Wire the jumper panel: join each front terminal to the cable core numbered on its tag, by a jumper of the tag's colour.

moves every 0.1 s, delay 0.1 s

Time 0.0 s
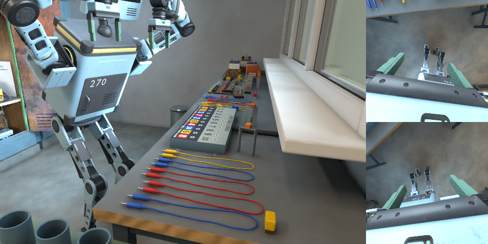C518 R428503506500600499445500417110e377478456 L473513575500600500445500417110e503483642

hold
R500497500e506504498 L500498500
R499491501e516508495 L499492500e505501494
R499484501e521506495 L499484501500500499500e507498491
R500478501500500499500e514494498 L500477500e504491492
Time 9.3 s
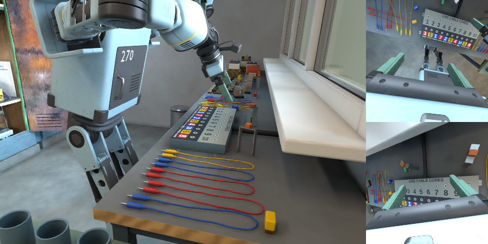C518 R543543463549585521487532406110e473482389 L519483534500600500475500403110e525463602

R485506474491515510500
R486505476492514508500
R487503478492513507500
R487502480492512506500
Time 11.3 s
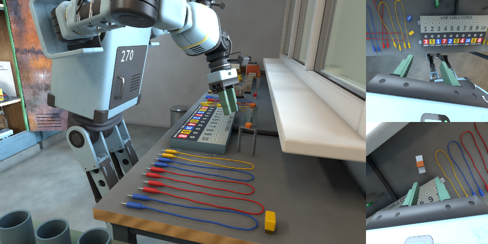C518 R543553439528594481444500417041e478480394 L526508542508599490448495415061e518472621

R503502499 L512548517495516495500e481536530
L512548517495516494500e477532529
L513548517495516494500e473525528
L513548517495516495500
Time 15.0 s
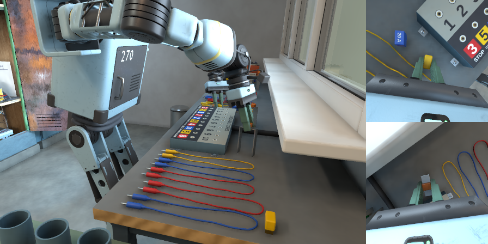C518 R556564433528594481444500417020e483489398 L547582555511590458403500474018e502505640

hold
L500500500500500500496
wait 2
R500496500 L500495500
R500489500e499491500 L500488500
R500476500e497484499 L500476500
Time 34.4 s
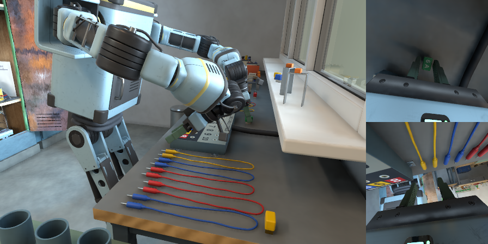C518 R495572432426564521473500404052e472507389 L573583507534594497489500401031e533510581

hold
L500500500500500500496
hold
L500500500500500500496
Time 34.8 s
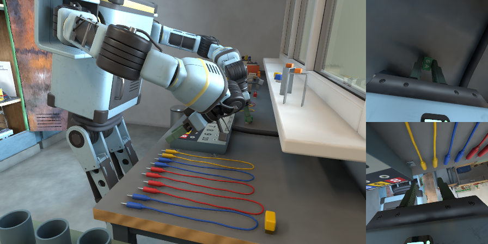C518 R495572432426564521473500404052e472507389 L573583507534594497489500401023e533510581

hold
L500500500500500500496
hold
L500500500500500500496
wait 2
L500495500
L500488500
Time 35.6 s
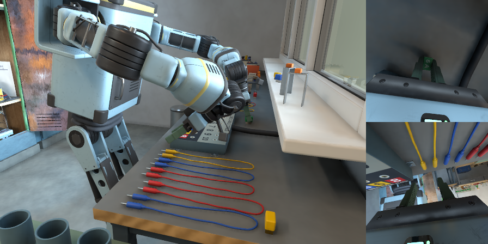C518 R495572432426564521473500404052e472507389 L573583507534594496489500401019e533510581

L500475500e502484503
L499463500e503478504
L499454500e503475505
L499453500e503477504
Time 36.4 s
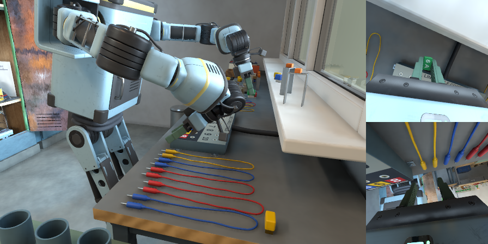C518 R495572432426564521473500404052e472507390 L573551507534594497489500401019e534494584

L513465498e500484494
L526475495e500488488
L538490494e501496480
L545496492e501500474
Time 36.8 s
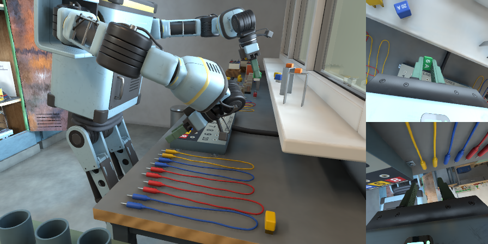C518 R495572432426564520473500404052e472507390 L578536506534594497489500401019e535486581

L544501492499500499500e500502472
L538505494
L524508496
L510512498
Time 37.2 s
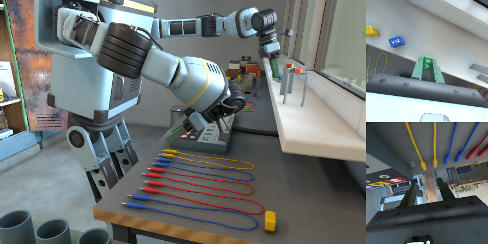C518 R495572432426564520473500404052e472506390 L596536503533594496490500401019e535487569

L504511499
L501509500
L500507500
L500505500
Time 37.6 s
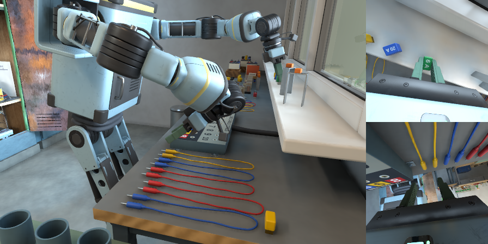C518 R495572432426564520473500404052e472506390 L599540502534594496489500401019e535489567

hold
hold
R500505500500500500467 L500502500500500500490
R500510500 L500501500500500500512
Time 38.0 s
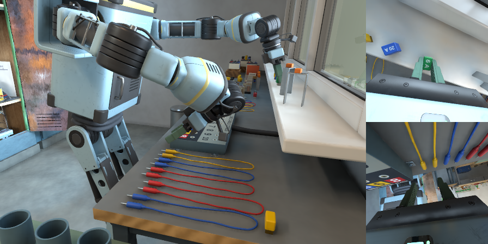C518 R495572432426564521473500404052e472506390 L599541502534594496489500401019e535490567

R500516500
R500520500500501500500
R499520500
R499516500 L500498500
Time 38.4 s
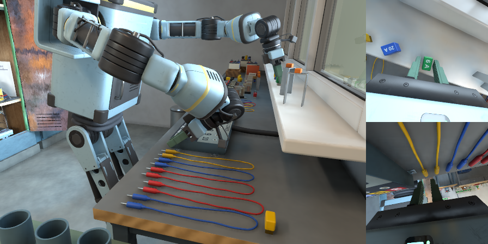C518 R495578432426564521473500404019e473510391 L599541502534594496489500401031e535490567

R500512500 L499495500
R500508500 L497491501
R500504500 L495484501
R500504500500500499481 L494479501
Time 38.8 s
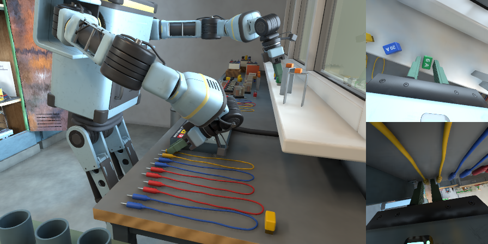C518 R495583432426564521473500404019e473513392 L598539502534594496489500401031e535489568

L494479501
L493483502501500501500
L488490508501500504500
L483497517501500508500e500495519
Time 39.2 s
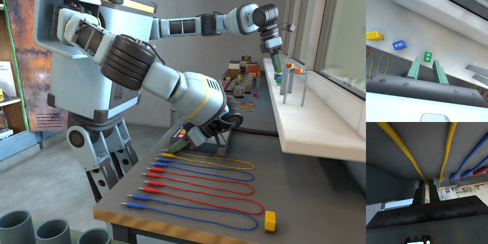C518 R495583432426564521473501404011e473513393 L595530503534594497489500401031e535485570

L475504528501500512500e500498528
L469510535502501515500e499504534
L466514538502501517500e498508535
L465517538503501517500
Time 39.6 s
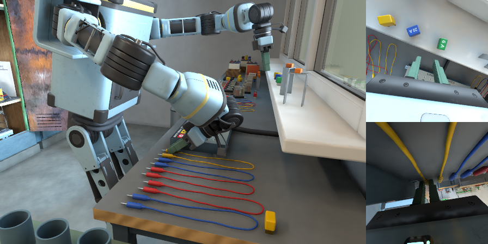C518 R495583432426564522473501404011e473513393 L585531514519598498489500401031e534484581

R500504498499500500500 L465518538503501517500
L465518538502501518500
L465518538502501518500
L465518538503501517500
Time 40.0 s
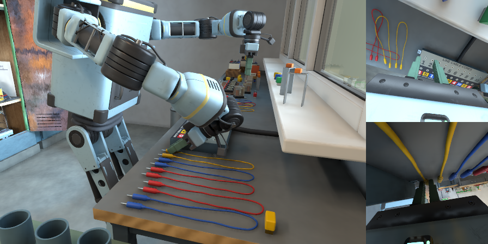C518 R495583432426563521473501404011e473513393 L570538531494600502487501401031e532490596

L465518538503501517500e489509530
L465517539502501517500
L465517539502501518500
L466518538503501518500
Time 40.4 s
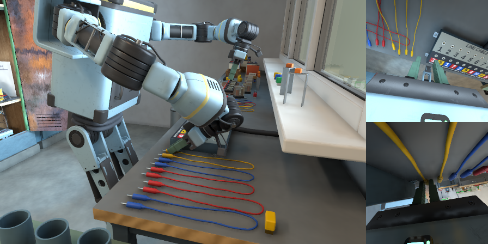C518 R495583432426563521473501404011e473513393 L555546548470595505485501401031e527494609

L467519536503501517500
L469522534503500517521
L474529530502500517500
L479536524502501516500
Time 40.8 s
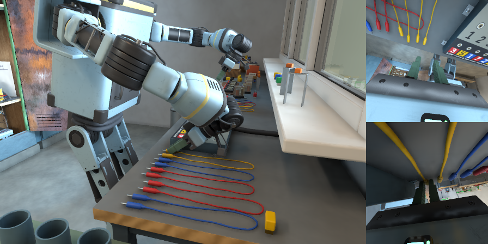C518 R495583432426563521473501404011e473513393 L540554564447584509484501401035e521500619

L483540519503501515500e498517498
L486540516503501514500
L490532512502501511500
L493521508501500507500
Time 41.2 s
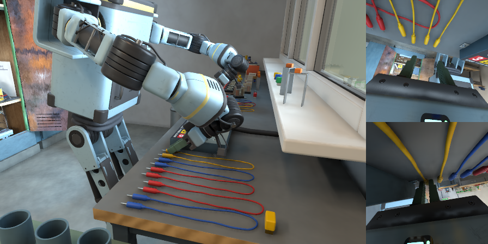C518 R495583432426563521473501404011e473513393 L532570574429569513483500401052e520508620

L497510503500500503500
hold
hold
hold
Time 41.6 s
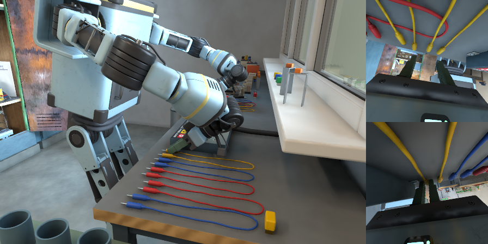C518 R495583432426563521473501404011e473513393 L530576576424564513483500402052e519512618

hold
hold
hold
L501500499
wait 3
R500500499
R500495499499500497500
R502485500499499494500
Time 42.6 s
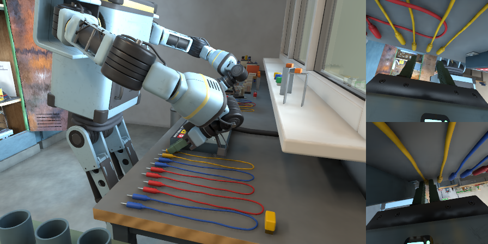C518 R495583432426564521473500404011e473513393 L530576575425564513483500402052e520512618

R504477501499498490500
R505474503499497487500e490476486
R507473503499497484500e488475485
R508472503499496482500e486477486
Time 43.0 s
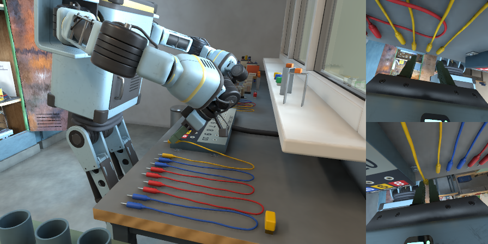C518 R497573433437576517477503403011e470506388 L530576575425564513483500402052e520511618

R508472503499496482500e485479487
R508472503499497482500e486480489
R508473504499497482500
R509473504499496482500
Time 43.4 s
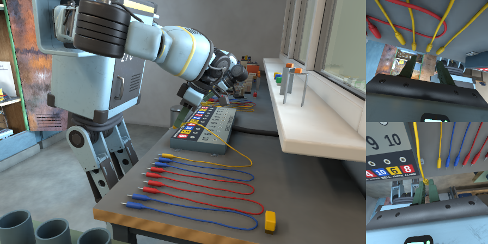C518 R500561434460591513483507402011e464496382 L530576575425564513483500402052e520512618

R510475504499496483500
R515479507499496483500
R519484509499496482500
R523490511499496482500
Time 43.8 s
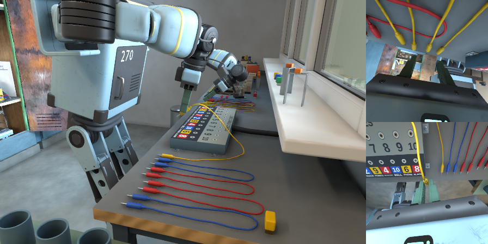C518 R506551437484598510491508401011e459490379 L530576575425564513483500402052e520512618

R526493512499497482500
R527494513499497482500
R527494513499496482500e505496503
R527494513499496482500
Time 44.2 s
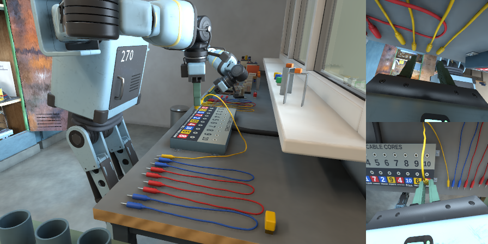C518 R517547442511599508499508400011e460489380 L530576575425564513483500402052e520512618

R526496513499496482500
R523502511499497482500
R520508509499497481500
R515517507499496481500
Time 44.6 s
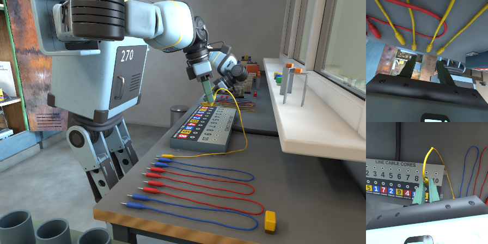C518 R528546447537593507506505400011e463489381 L530576575425564513483500402052e520511618

R511524505499496482500
R509526504499497484500
R507527503499497486500
R504526503500498490500e497518500
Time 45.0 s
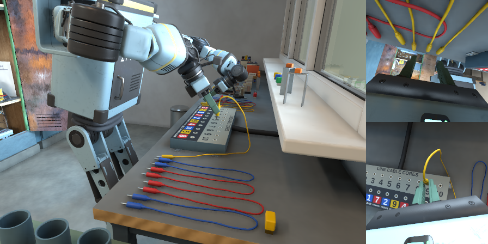C518 R532556450558581508512501401011e461498380 L530576575425564513483500402052e520512618

R502524501500499495500
R501518500
R500512500
R500506500
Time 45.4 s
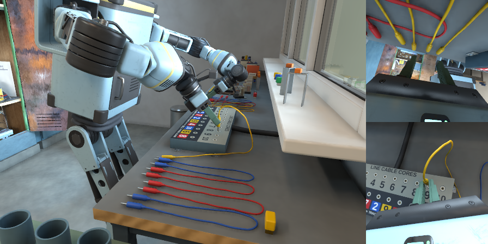C518 R533565450563577509514500401011e460505381 L530576575425564513483500402052e520512618

hold
hold
hold
hold
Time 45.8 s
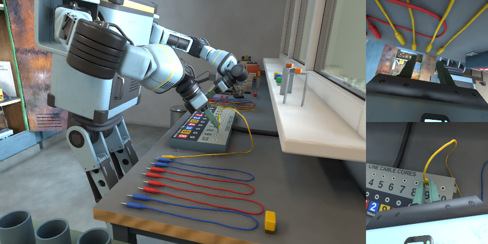C518 R533566450563577509514500401011e460505381 L530576575425564513483500402052e520512618

R499502499
R499503499
R499504499
R499505499
R499506499
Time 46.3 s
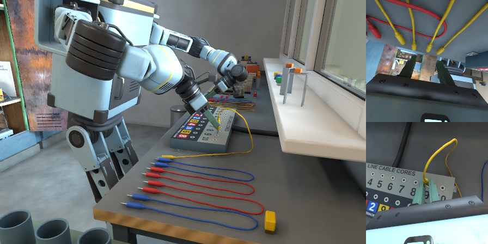C518 R533567450563577509514500401011e460506381 L530576575425564513483500402052e520512618

R500506500
R500506500
R500507500500500500500
R501505500
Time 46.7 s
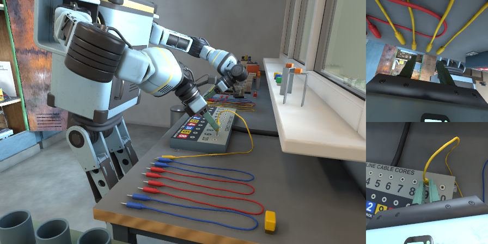C518 R532570450563577509514500401011e460507381 L530576575425564513483500402052e520512618

hold
hold
R501508500500500501500 L501503500500500500466
R501514500500500502500 L501506501
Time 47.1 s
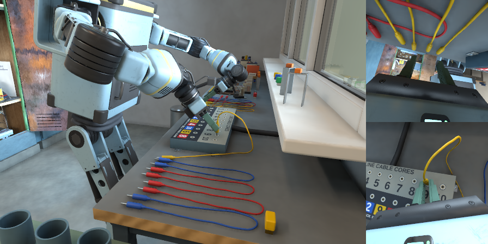C518 R532570450564577509514500401011e460508381 L530576575425564513483500402052e520512618

R500516500 L500509501500501500500
R499517499500500503500 L501512501
L502514500
R500513499 L502513500
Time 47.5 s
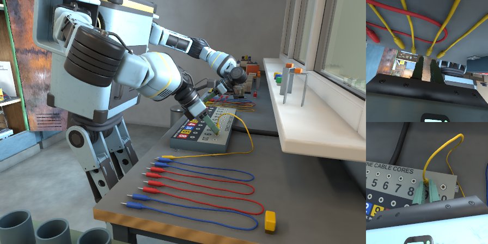C518 R533572450564576509514500401011e459509381 L530580576425564514482500402018e520513617

R500505500500500502500 L501510500
R500500500500500501500 L501507499
R500499500 L502503499
R500498500500500500500
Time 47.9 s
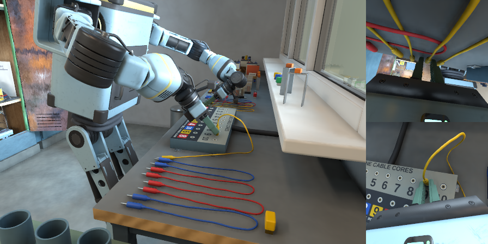C518 R533573450564577509514500401011e459510381 L530584576424564514482500402018e520516616

hold
L501501500500500500482
hold
hold
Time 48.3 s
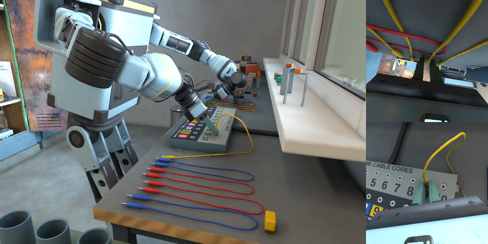C518 R533573450563577509514500401011e459510381 L530584576424564514482500402012e520516616

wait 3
L500501499
hold
hold
R500498500500500500513 L499496499500500499500
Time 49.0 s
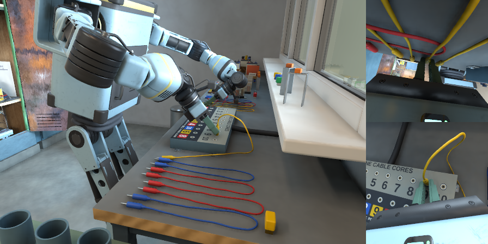C518 R533573450563577509514500401011e459510381 L530584576424564514482500402011e520516615

L499488498499501497500
L500476496497502494500
L501465492496502492500e496478516
R497498499499500502500 L501457489495503488500e495474517
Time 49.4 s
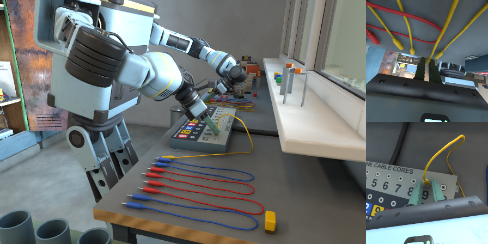C518 R533572450564577509514500401024e459509381 L530577574429569514480499402011e519513619

R494493498499500505500 L501454487493504486500e493475518
R491485497498500510500e506479499 L501454485492504485500e493477515
R487479497497499514500e508472500 L501458481493504485500
R488473496496499516500 L502467472493504484500
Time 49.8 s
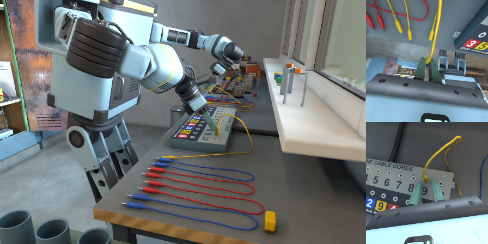C518 R530567449555583507514500401024e460505381 L531557568447584510473494404011e516502626

R489473494496498518500 L503479463493504484500
R491472493495497519500 L505489455492504484500
R491472493495497518528 L505494450492504484500
R490476492495497518500 L505497448493504484500
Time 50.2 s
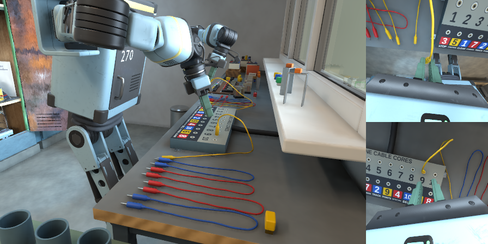C518 R525555446532595503518497402024e464493382 L533549551469595502466491406011e519497623

R487482490495497518500 L505497447493505483500
R482492486495497518500 L505496447492505483500e516497471
R478500482495498518500 L505496447492504483500e515496469
R476505481495497518500 L505496447492504483500e514498467
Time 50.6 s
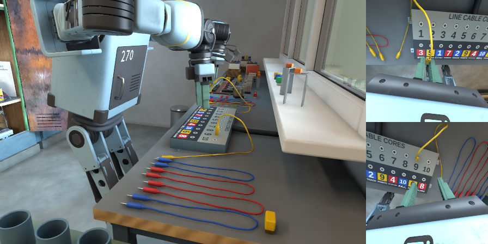C518 R518550441506600497523495403052e467486384 L535548529493600493457491410011e526497611

R476506481495497518500 L505496448492505483500e513499465
R476507481495497518500 L505497448492505483500e511500464
R477507481495497517500 L505497448492504483500e509500462
R479509482495497517500 L505496448492504483500
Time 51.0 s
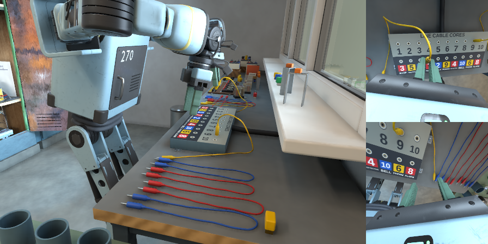C518 R508552433480597489529495404052e467486384 L537546505517597481449492414011e532497596

R480515484494497518500 L505500450493504483500
R483520487494497518500 L505510458493504484500
R487523489495497517500e515512511 L505521467493504484500
R488526491495497518500e517514513 L503532478493504485500
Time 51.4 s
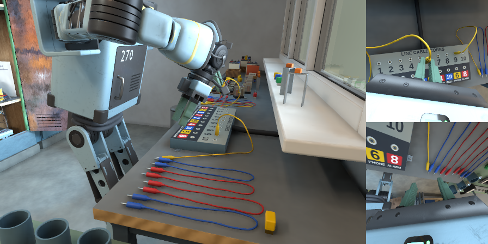C518 R500560426456588480534496406052e470490386 L538548485538587469443496418011e534498580

R489526491495497517500e518516515 L502538487494504487500
R489526491495497517500e519513518 L501537493496503492500
R490523492495498516500e518511518 L501531497498501496500
R492518494496498512500e513511514 L501522500500500498500
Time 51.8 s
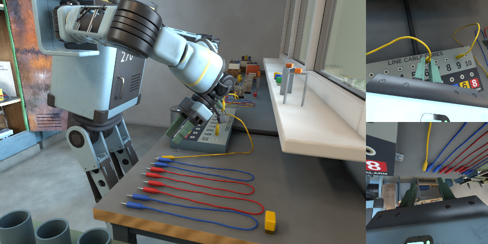C518 R495571422436572472539499408052e477496392 L539562479550577460438499421011e533509576

R495513496498499507500 L500515501
R498505498499499503500 L500505500
hold
R500500500
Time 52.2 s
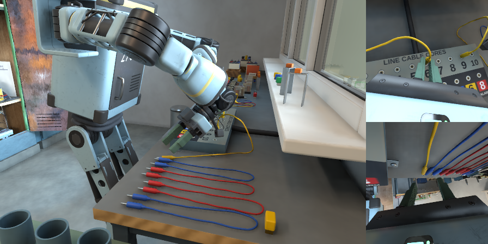C518 R493575421430564469541500409052e481500397 L539568479551577461439500421011e532513575

hold
hold
hold
hold
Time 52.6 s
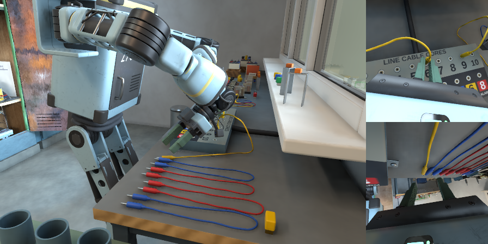C518 R493575421430564469541500409052e481500397 L539568479551577461439500421011e532513575

L500500501
hold
hold
hold
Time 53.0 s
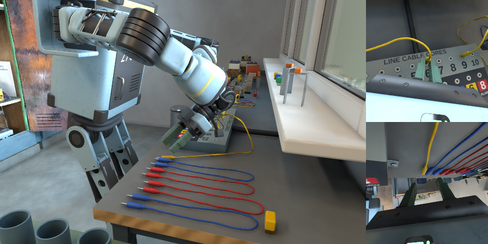C518 R493575421430564469541500409052e481500397 L539568480551577461439500421011e532513575

hold
hold
hold
L499502500498500500500
